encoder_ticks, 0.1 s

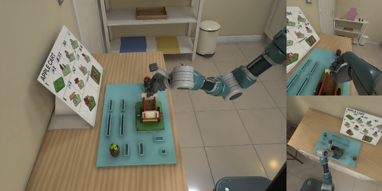R joints 29 9 -25 104 -29 -112 109, 586 -176 110, 52 -1 -85, -3 -100 0, 1, tips 15 36 124, 24 51 125, 6 52 125, -10 43 56, -22 42 51. Torso joints 749. Base. Camera 599 548 750, 1 -74 -67, -100 0 -2
2375,2150,1760,3227,1718,768,3283,1,15,36,124,24,51,125,6,52,125,-10,43,56,-22,42,51,749,0,0,2048

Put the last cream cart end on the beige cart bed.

2369,2149,1759,3223,1717,775,3288,0,17,46,121,23,47,124,6,48,123,-10,43,56,-21,42,51,749,0,0,2048
